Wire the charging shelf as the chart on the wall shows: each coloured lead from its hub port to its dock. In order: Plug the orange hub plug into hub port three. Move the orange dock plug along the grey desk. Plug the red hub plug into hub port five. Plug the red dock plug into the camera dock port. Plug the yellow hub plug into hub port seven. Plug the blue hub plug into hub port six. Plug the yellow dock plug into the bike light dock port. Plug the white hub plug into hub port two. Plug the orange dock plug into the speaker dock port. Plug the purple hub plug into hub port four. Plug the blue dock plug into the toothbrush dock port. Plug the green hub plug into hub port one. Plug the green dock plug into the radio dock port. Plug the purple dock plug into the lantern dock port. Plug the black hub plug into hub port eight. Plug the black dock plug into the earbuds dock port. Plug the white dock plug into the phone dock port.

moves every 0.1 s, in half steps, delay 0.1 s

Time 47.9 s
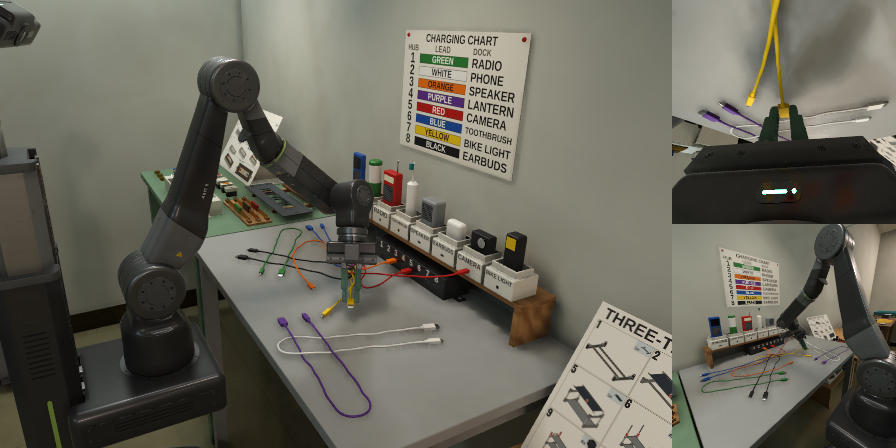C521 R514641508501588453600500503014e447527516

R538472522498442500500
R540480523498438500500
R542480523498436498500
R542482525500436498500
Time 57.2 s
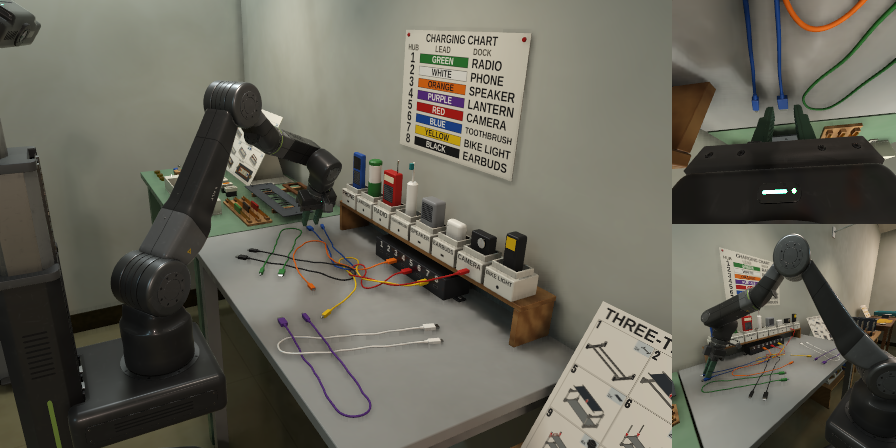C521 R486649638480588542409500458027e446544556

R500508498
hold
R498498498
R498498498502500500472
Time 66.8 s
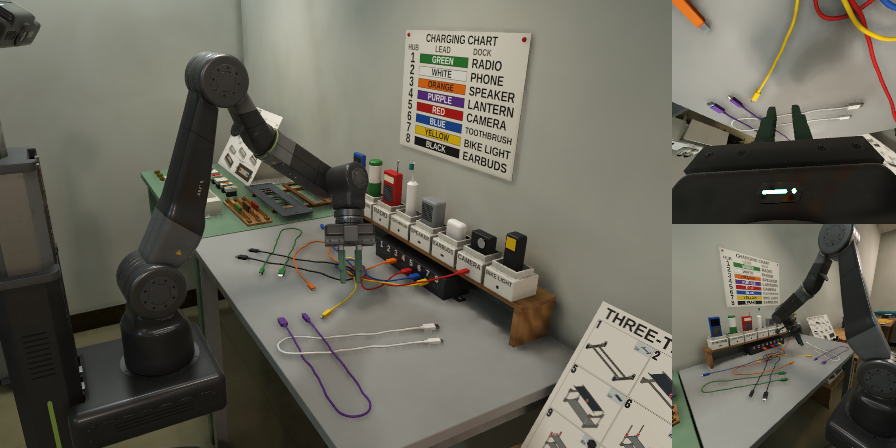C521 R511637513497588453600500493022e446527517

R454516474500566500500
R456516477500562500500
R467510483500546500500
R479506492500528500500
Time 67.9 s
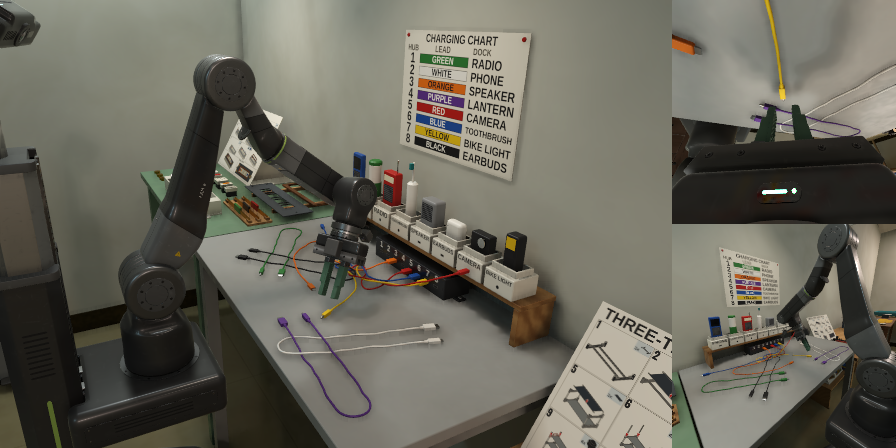C521 R500641508474588460583500445022e449528515

R498524500
R498536500500502500500
R496538499
R496530499500502500500
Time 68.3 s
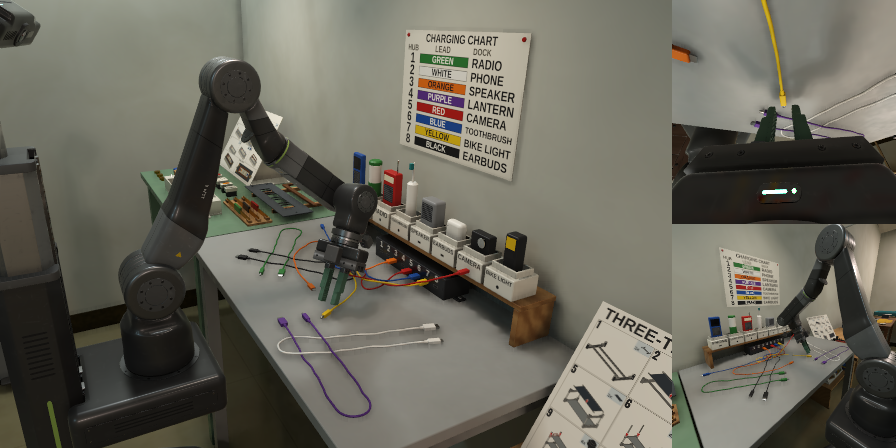C521 R500647508473588461583500444022e453530517

R498520500
R498510500
hold
hold
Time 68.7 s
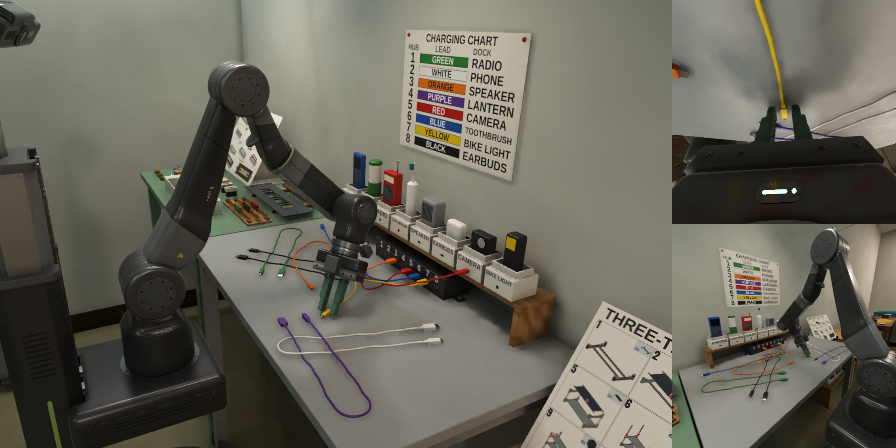C521 R500651508473588461582500443022e455531518

R500498500500500500478
hold
hold
hold
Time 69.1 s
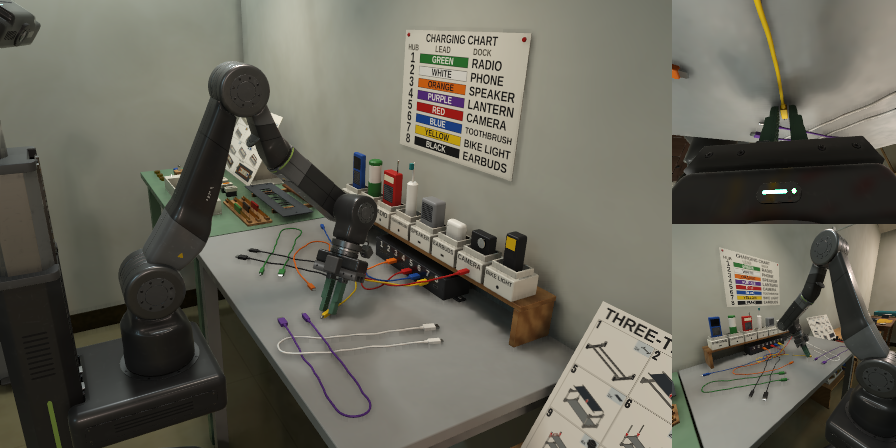C521 R500651508473588461582500443009e455531518

hold
hold
R498474498
R500446498500498500500
R510426492500486500500
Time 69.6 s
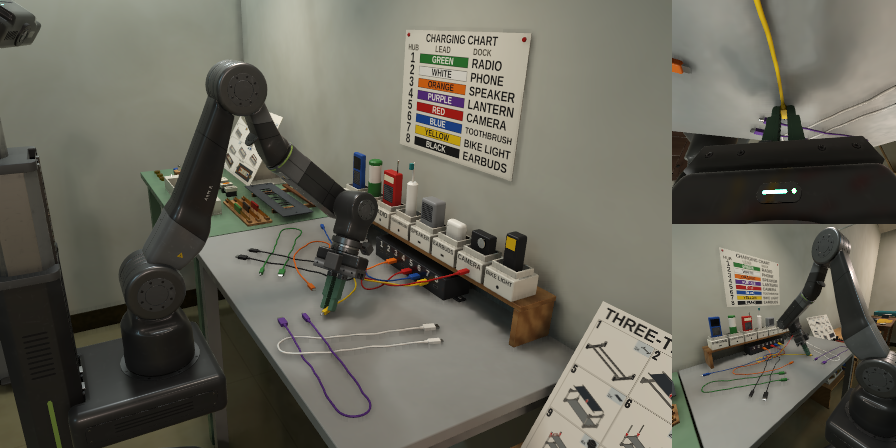C521 R500645508473588461583500444009e452529516

R526424485498470500500
R542444476498454500500
R555468471500440500500
R561480470500434500500
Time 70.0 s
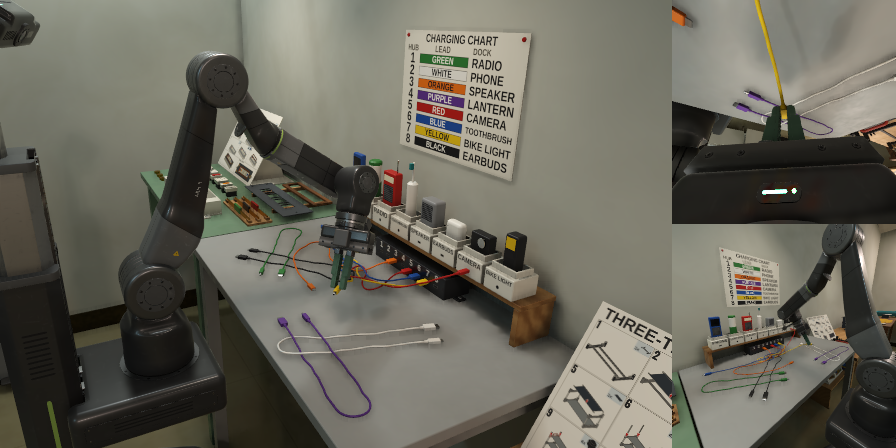C521 R509633503487588455596500473009e446526512

R561482470498432500500
R561482472498432500500
R561482472498432498500
R563482474500432498500
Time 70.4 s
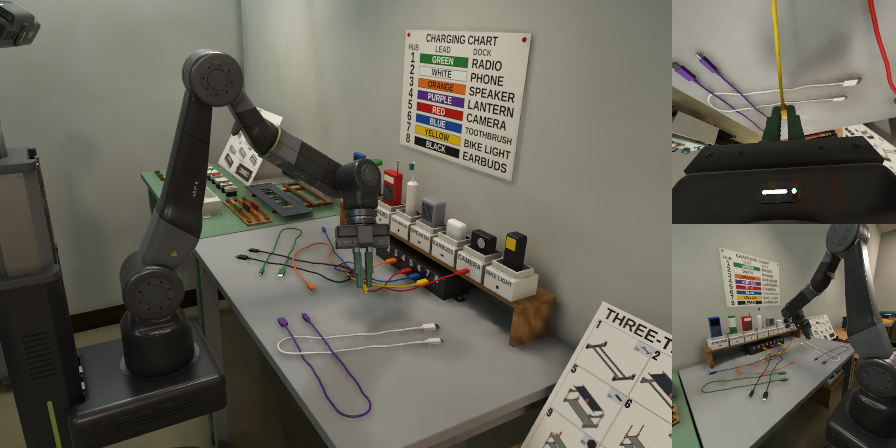C521 R523629497511588454597501524009e444525509

R563482474500432498500
R560482476500434498500
R560482478500434498500
R560480478500432498500
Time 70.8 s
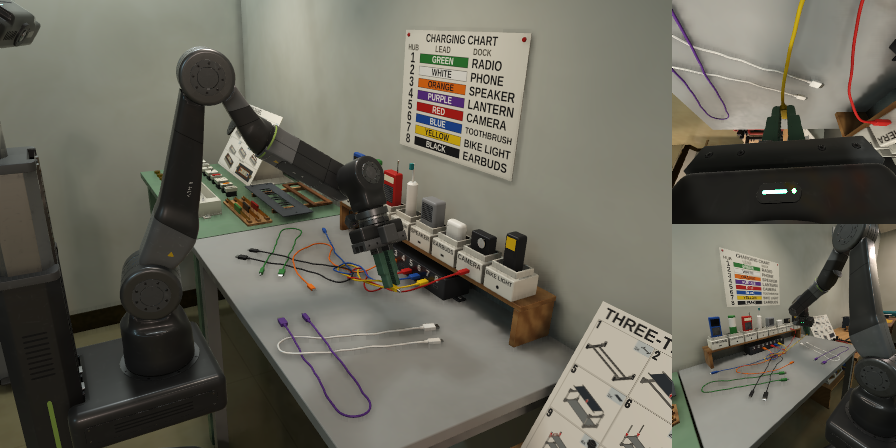C521 R537626492533588465573500568009e442524504

R558480477498432498500
R557480479498432498500
R557482481500432500500
R555484479500434500500
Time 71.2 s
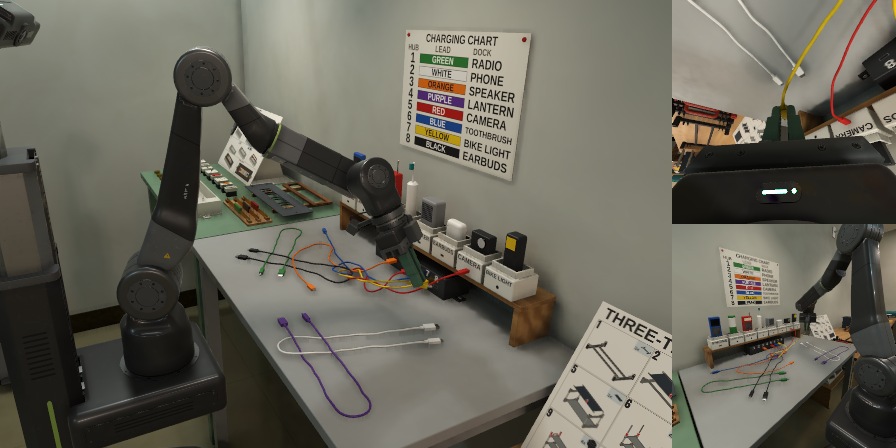C521 R550622487546588486529500596009e444524500

R555486479498434500500
R555492479498432498500
R555496481500432498500
R556502485500436500500
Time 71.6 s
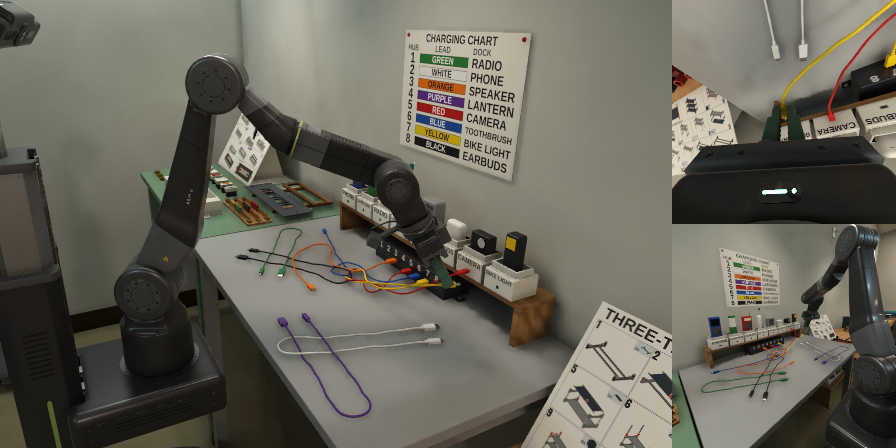C521 R563620483548587510480500598009e453527494

R559508492500444500500
R556516506500464500500
R550520516498486498500
R537514520
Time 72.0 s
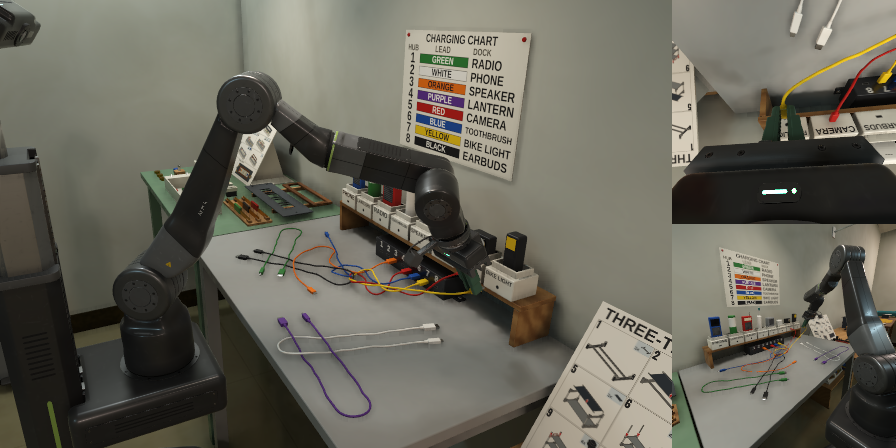C521 R575624483543587523454500589009e467535491

R523504515
R511498508500500500500
R503498505
hold
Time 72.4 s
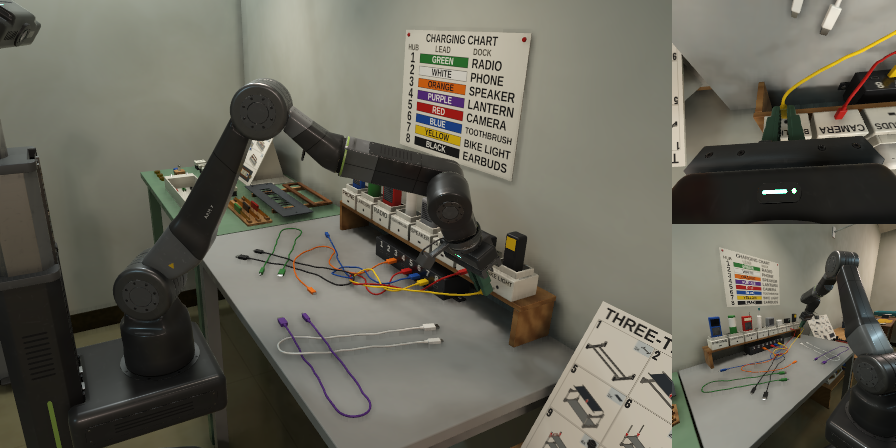C521 R579625485543587523454500589009e470537492

hold
R496498499
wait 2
R496498499
hold
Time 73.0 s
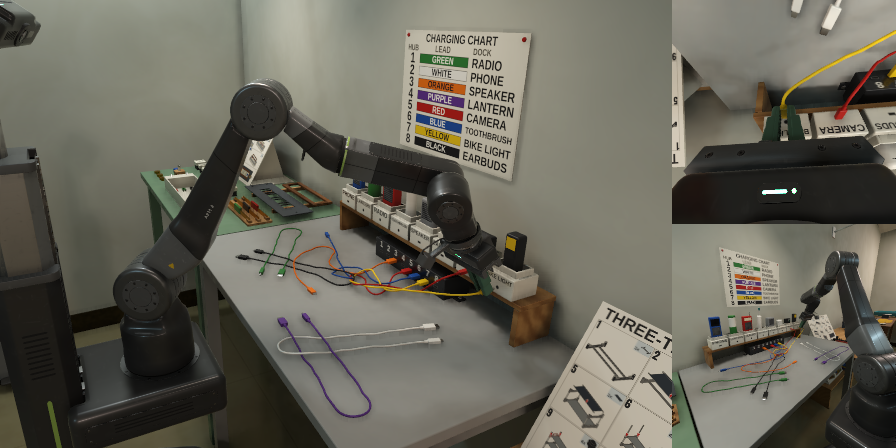C521 R579625485543587523454500589009e470537492

hold
hold
R503498505501500496500
R509498508503500495500
R511498508
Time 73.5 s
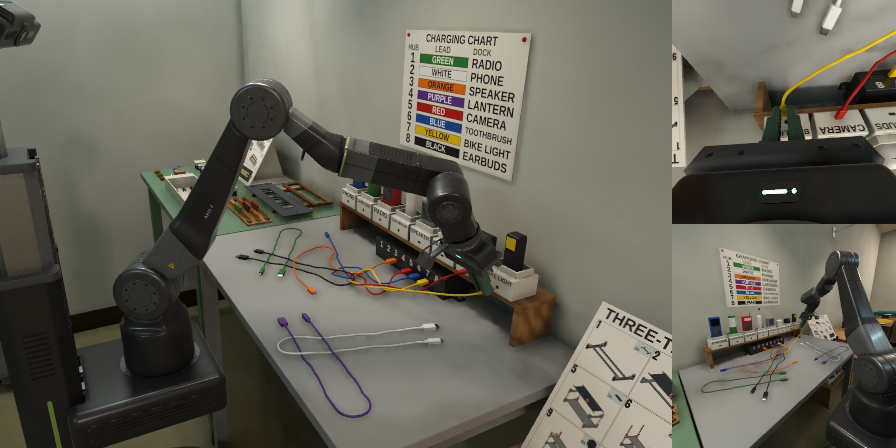C521 R580625486544587523454500589009e470537492

R509498506500500498500
R509496506
R513496507
R516496510
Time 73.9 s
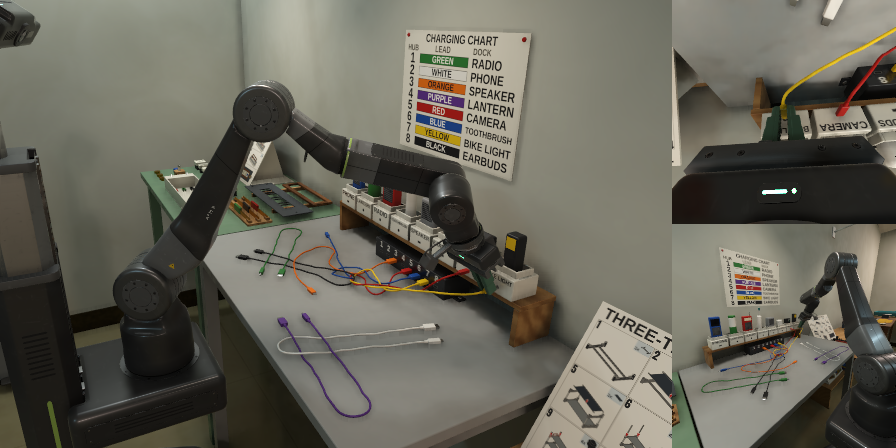C521 R582625487545586524454500589009e472538492

R518496510
hold
hold
R509498504
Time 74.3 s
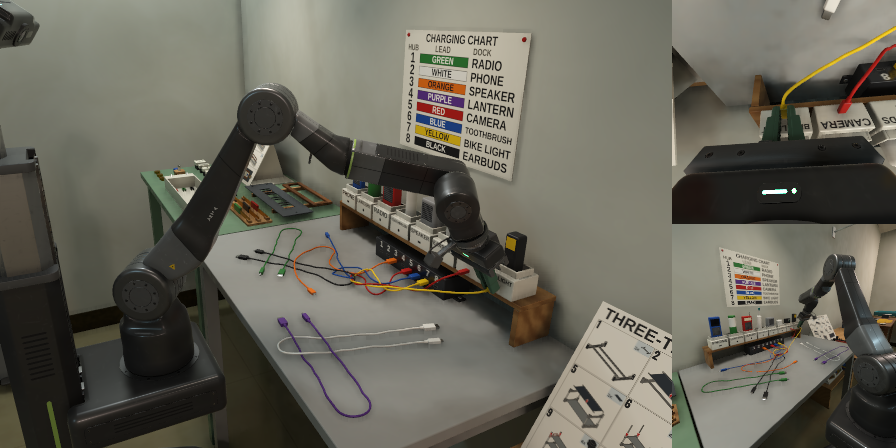C521 R583625488544587523454499589009e473539493

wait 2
R504498503
R500498500
R498498500501500496500
R496496499
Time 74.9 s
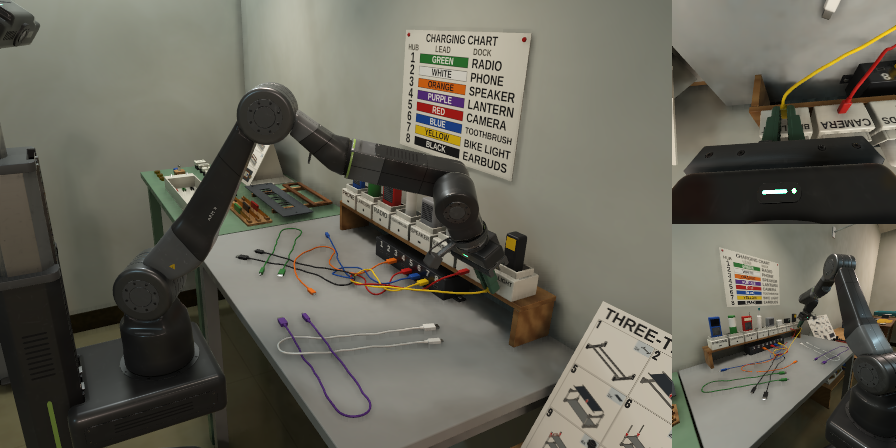C521 R583625488545586524454500589009e472538493

hold
hold
R498496500
R498496500500500500510
hold
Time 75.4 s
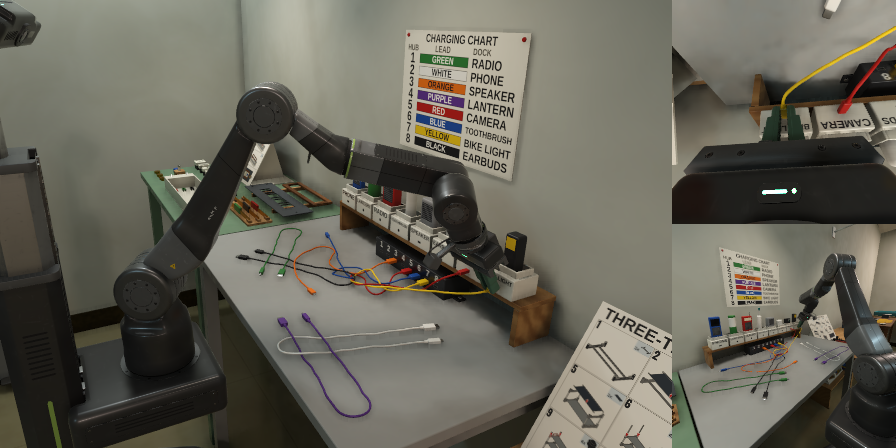C521 R583625488545586524454500589009e472538493

hold
hold
hold
hold
hold
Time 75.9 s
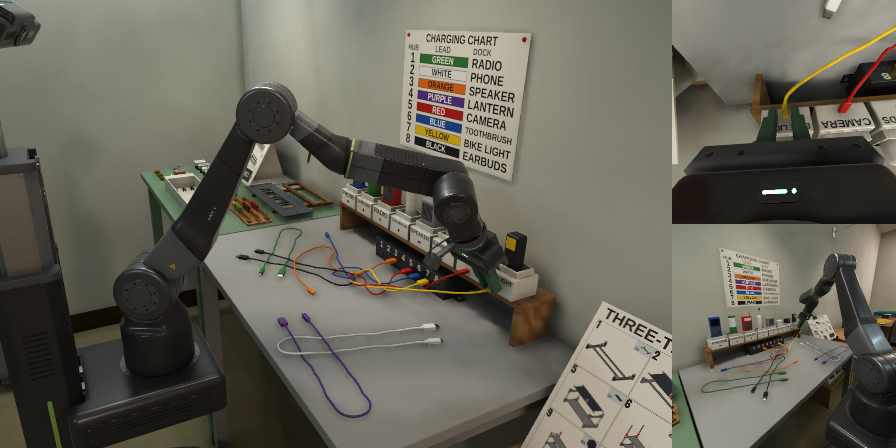C521 R583624487545586524454500589019e472538492

R498500502
R499500504
hold
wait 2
R485478495
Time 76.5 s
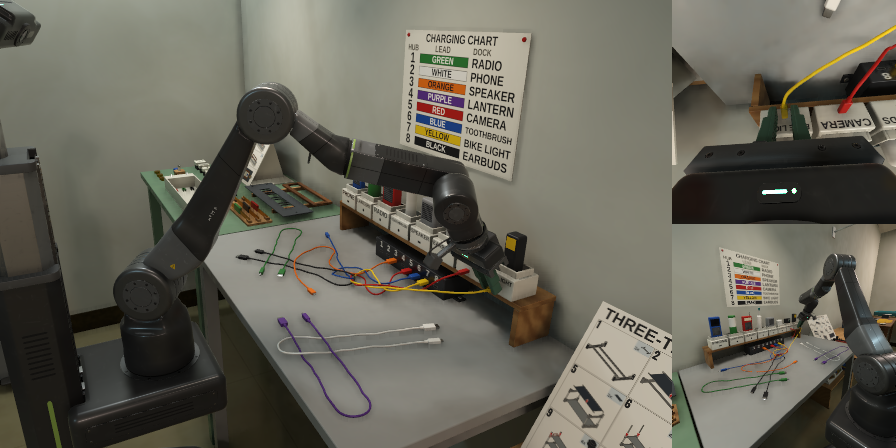C521 R583625488545586524454500589019e472538493

R468462489500502500509
R437470489500508500500
R412494492500516502500
R401508496498522502500
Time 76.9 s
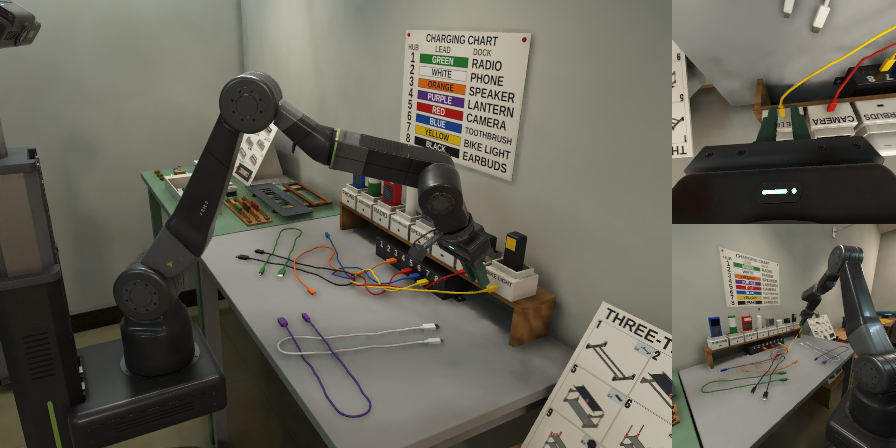C521 R571620486546586521459500591027e461531493

R398518499497526504500
R408536509499528504500
R424554521499528504500
R464570533499524504500
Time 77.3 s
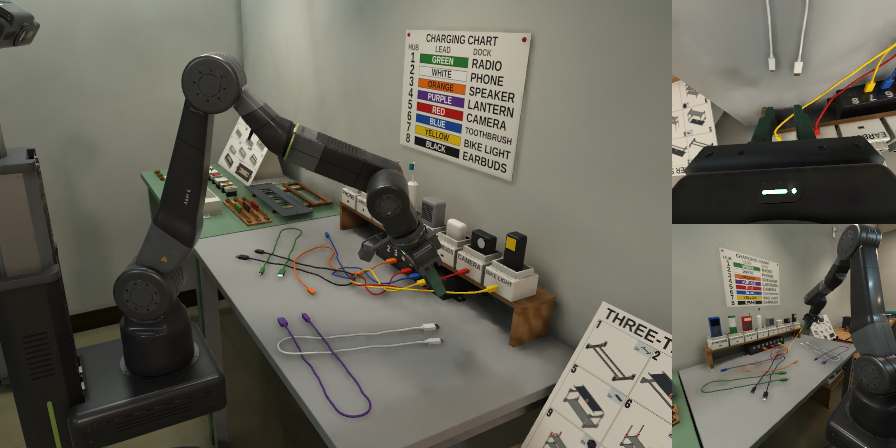C521 R552628487548587510479500598028e448525496

R502574539499518504500
R518556532499510504500
R514532521500504500500
R508512510500502500500
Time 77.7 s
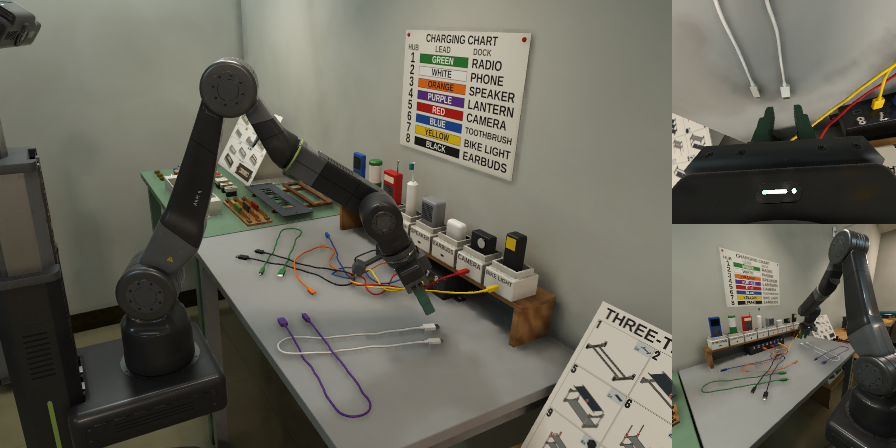C521 R554640494547588506488500599028e456529500

R503504505
hold
hold
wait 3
R498498498
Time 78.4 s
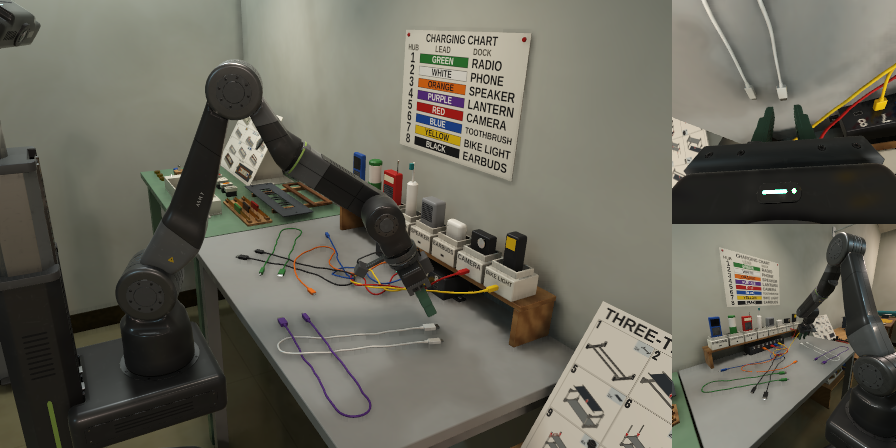C521 R554641495546588505488500599028e457529500

hold
hold
hold
R498512500500498498500
R498524500501496496500
